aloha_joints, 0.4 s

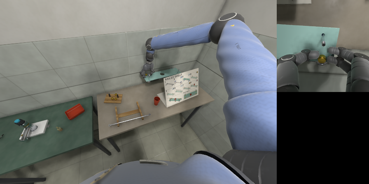R joints 103 29 -122 82 -61 9 43, 931 -217 161, 13 2 -99, -20 98 -1, 22, tips 0 -21 157, 15 24 160, -15 24 160. Torso joints 794. Base. Camera 137 -16 789, 67 -9 -74, -14 -99 0
[1.795, 0.502, -2.121, 1.431, -1.062, 0.153, 0.744, 0.15, 0.000, -0.021, 0.157, 0.015, 0.024, 0.160, -0.015, 0.024, 0.160, 0.794, 0.000, 0.000, 0.000]

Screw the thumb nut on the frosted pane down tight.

[1.784, 0.482, -2.123, 1.360, -1.064, 0.182, 0.702, 0.17, 0.000, -0.024, 0.158, 0.015, 0.024, 0.161, -0.015, 0.024, 0.160, 0.794, 0.000, 0.000, 0.000]
